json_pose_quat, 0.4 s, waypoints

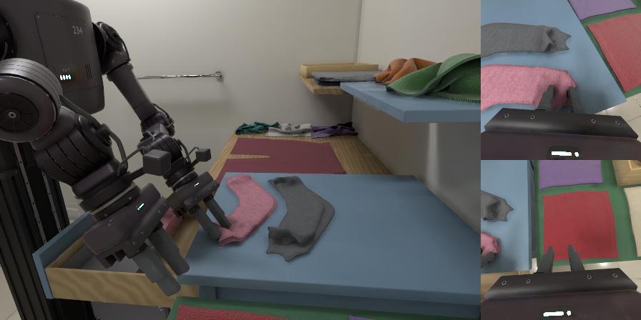R 477 -353 233, 50 0 -87, 0 -100 0, 28. L 489 -124 162, 62 -21 -76, -38 -92 -5, 28. Base. Camera 620 -658 510, -14 93 -33, 99 14 -4
{"right": {"position": [0.477, -0.353, 0.233], "rotation": [0.002, -0.966, 0.000, -0.259], "gripper": 0.028}, "left": {"position": [0.489, -0.124, 0.162], "rotation": [0.043, 0.918, -0.190, 0.344], "gripper": 0.028}, "base": [0.000, 0.000, 0.000]}

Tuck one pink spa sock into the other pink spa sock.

{"left": {"position": [0.489, -0.124, 0.159], "rotation": [0.042, 0.920, -0.189, 0.341], "gripper": 0.022}}
